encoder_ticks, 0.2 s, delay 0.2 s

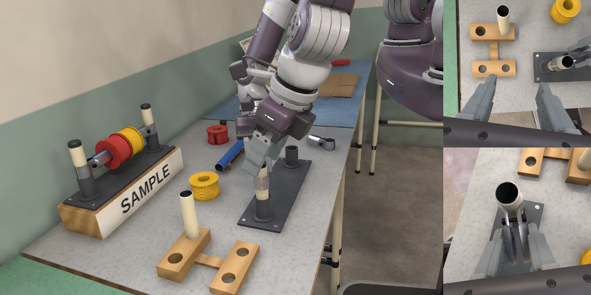R joints -31 62 5 84 -116 -33 -125, 435 170 106, -9 52 -85, 99 17 0, 32. L joints 36 32 0 129 74 23 49, 406 340 217, 39 -18 -90, -41 -91 1, 56. Torso joints 808. Base. Camera 341 853 476, 23 -88 -41, -97 -21 -10
1691,2756,2102,3005,732,1668,627,32,2462,2411,2044,3514,2890,2309,2607,56,808,0,0,2048

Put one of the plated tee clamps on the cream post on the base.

1691,2793,2115,2974,763,1677,592,0,2462,2411,2044,3514,2890,2309,2607,56,808,0,0,2048
